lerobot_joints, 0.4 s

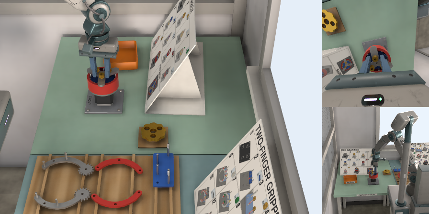R joints -52 32 -15 110 13 40 126, 430 306 129, 0 0 -100, -99 12 0, 29. Torso joints 497. Base. Camera 631 -1023 1104, -1 77 -64, 100 1 0
{"j1.pos": -51.7, "j2.pos": 31.6, "j3.pos": -15.4, "j4.pos": 109.6, "j5.pos": 12.5, "j6.pos": 40.1, "j7.pos": 126.0, "grip.pos": 26, "t1.pos": 497.0, "forward.pos": 0.0, "left.pos": 0.0, "turn_left.pos": 0.0}

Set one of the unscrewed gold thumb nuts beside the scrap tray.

{"j1.pos": -60.2, "j2.pos": 33.3, "j3.pos": -26.4, "j4.pos": 109.8, "j5.pos": 21.6, "j6.pos": 41.1, "j7.pos": 161.1, "grip.pos": 26, "t1.pos": 497.0, "forward.pos": 0.0, "left.pos": 0.0, "turn_left.pos": 0.0}
